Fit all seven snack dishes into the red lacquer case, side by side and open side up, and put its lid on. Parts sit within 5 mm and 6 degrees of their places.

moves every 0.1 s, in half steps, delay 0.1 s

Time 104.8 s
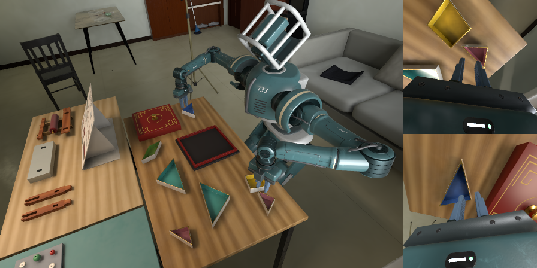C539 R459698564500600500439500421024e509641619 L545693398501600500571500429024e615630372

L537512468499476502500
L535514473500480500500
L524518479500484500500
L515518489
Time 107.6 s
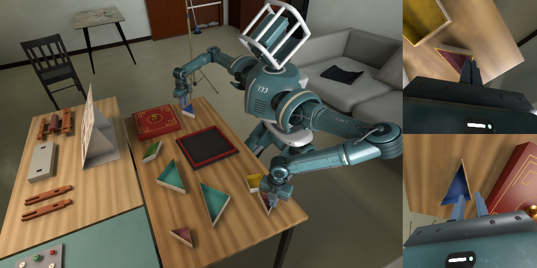C539 R459698564500600500439500421024e509641619 L554711391500600500583500444002e619619376

Le516534498
Le516536498
L502502501e515532500
Le511528500
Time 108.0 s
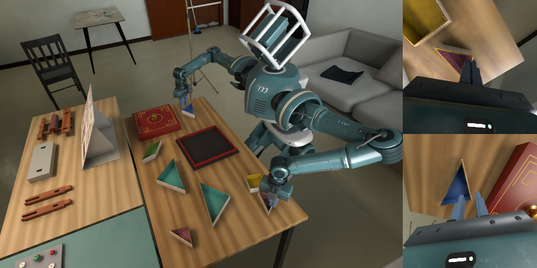C539 R459698564500600500439500421024e509641619 L554711391500600500583500444002e621624376

L502502501501500498500e507524499
Le509526499
Le511524500
Le506524500
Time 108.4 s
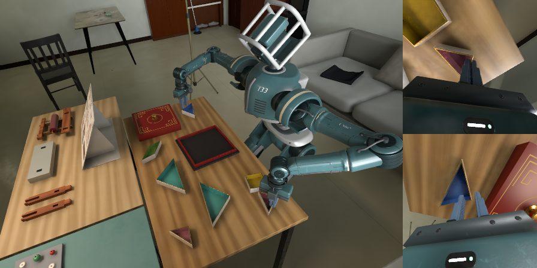C539 R459699564500600500439500421024e509641619 L554710391500600500582500443002e624629376

Le504520500
Le506522500
L502504501
Le506518500
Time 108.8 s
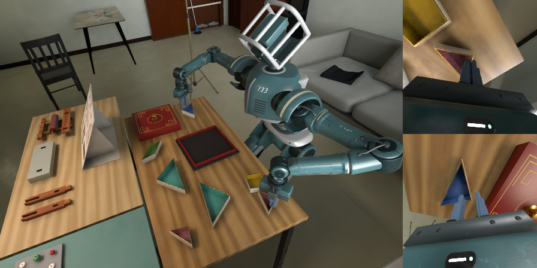C539 R459699564500600500439500421024e509641619 L554710391500600499582500443002e625634376

L501504503
L501504503503500499500e504520500
Le504522500
L501502503e504522500
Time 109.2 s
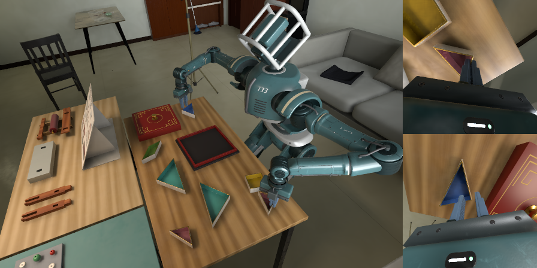C539 R459699564500600500439500421024e509641619 L554710391500600499582500443002e626637377

L501486503e506512500
L501462503e508506506
L497430501
L495412502
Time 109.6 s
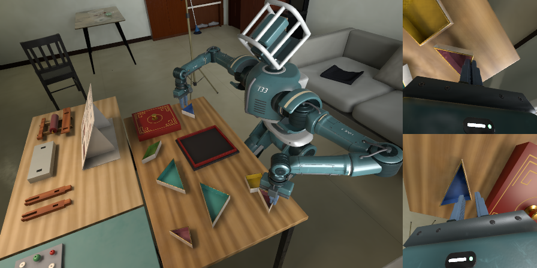C539 R459698564500600500439500421024e509641619 L554705391500600500582500443002e628640378

L475420520502506501500
L449438540502516501500
L429466557500524500500
L422488569500528500500
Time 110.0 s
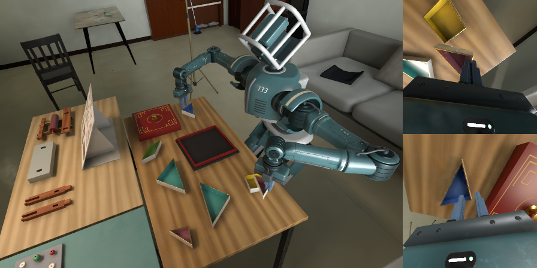C539 R459698564500600500439500421024e509641619 L547689396500600500578500437002e622640374

L426500580502530501500
L430502586502530501500e372496480
L435500590502532501500e369492492
L439500592502532501500e366492505
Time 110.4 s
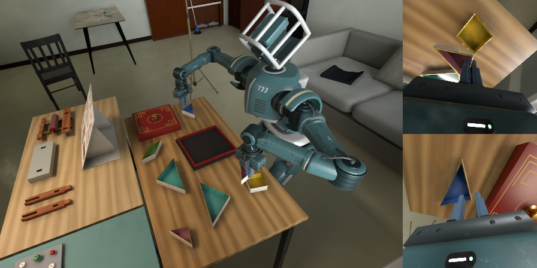C539 R459698564500600500439500421024e509641619 L532689414500600500562499421002e594640367

L444500594502532501500
L450498596502530501500
L453500599502530501500
L454500602500530500500
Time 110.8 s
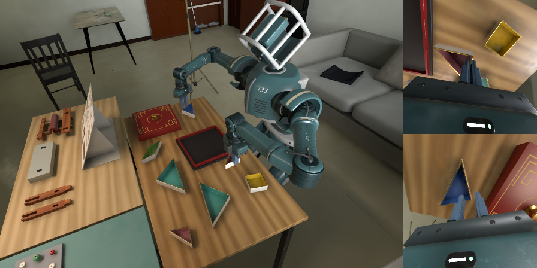C539 R459698564500600500439500421024e509641619 L521689434501600500542500409002e566639370

L454500602502532501500e387492559
L454500600501530503500
L457500599501530503500
L457498599502530501500
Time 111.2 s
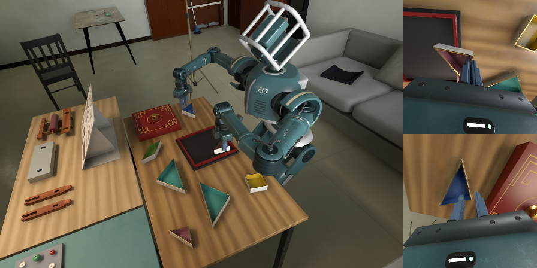C539 R459698564500600500439500421024e509642619 L511689455500600499521499402002e541638383

L455498598502532501500
L454500600502532501500
L456500601501530503500
L456500601501530503500
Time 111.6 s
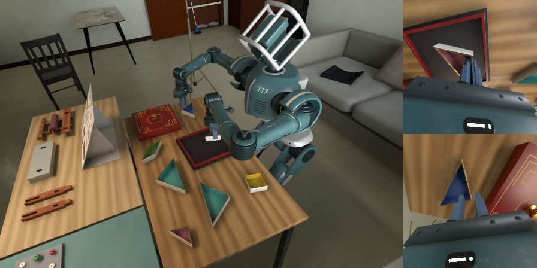C539 R459698564500600500439500421024e509642619 L502689477501600500497500400002e524638401

L456500597500530500500
L456502597500530500500
L460512587501528503500
L467524571501522503500
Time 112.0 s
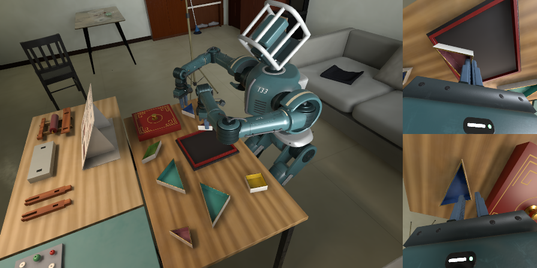C539 R459698564500600500439500421024e509642619 L493689498501600499476499403002e514638422

L479532545502514501500
L489534521502508501500
L496522505
L497510501
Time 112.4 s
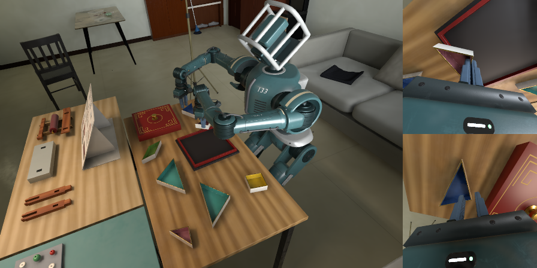C539 R459698564500600500439500421024e509642619 L489696506500600500466500406002e511641433

hold
hold
hold
L504502500500502500500
L506504500
